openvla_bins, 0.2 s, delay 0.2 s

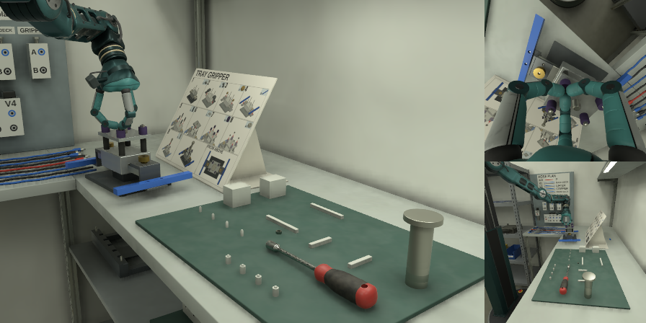R -288 -76 1119, 0 97 26, -64 -20 74, 5, tips 0 -10 136, 10 6 136, -9 5 136. Base. Camera 361, 0 -97 -26

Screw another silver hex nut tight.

128 128 128 128 128 128 0 128 128 128 129 128 129 127 128 129 128 128 128
